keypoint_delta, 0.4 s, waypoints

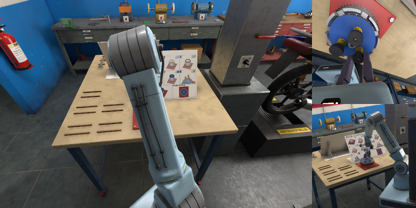R -15 505 577, 0 100 0, 69 0 72, 24. Head -40 42. Camera 611, 0 67 74, 100 0 0

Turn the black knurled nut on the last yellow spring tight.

R505500490495500537504500462 E501500
